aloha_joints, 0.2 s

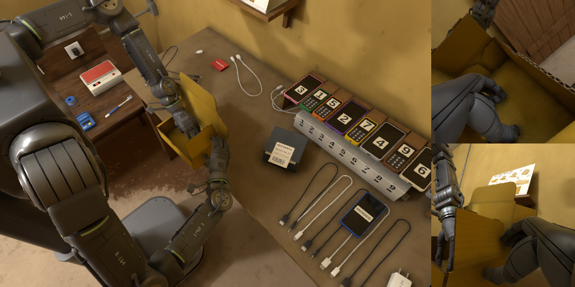R joints -16 31 -13 99 -44 37 95, 395 -127 929, 27 82 -51, 69 21 69, 49, tips 15 8 105, 17 70 105, 3 70 105, -11 70 102, -24 71 92. L joints 88 17 -143 98 7 0 69, 386 9 864, 0 -1 -100, -1 100 -1, 47, tips 13 -9 104, 18 -69 105, 3 -69 105, -11 -69 102, -23 -71 92. Torso joints 850. Base. Camera 167 -533 1668, 29 46 -84, 77 -64 -9
[1.531, 0.290, -2.496, 1.711, 0.125, -0.003, 1.198, 0.58, 0.013, -0.009, 0.104, 0.018, -0.069, 0.105, 0.003, -0.069, 0.105, -0.011, -0.069, 0.102, -0.023, -0.071, 0.092, -0.283, 0.541, -0.234, 1.726, -0.759, 0.649, 1.664, 0.61, 0.015, 0.008, 0.105, 0.017, 0.070, 0.105, 0.003, 0.070, 0.105, -0.011, 0.070, 0.102, -0.024, 0.071, 0.092, 0.850, 0.000, 0.000, 0.000]

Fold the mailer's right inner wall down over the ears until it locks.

[1.504, 0.284, -2.495, 1.682, 0.119, 0.005, 1.192, 0.56, 0.012, -0.015, 0.104, 0.018, -0.069, 0.106, 0.003, -0.076, 0.106, -0.011, -0.068, 0.102, -0.023, -0.070, 0.092, -0.192, 0.564, -0.273, 1.653, -0.782, 0.830, 1.579, 0.41, 0.020, 0.015, 0.104, 0.018, 0.070, 0.105, 0.003, 0.070, 0.105, -0.011, 0.070, 0.102, -0.024, 0.072, 0.092, 0.849, 0.000, 0.000, 0.000]
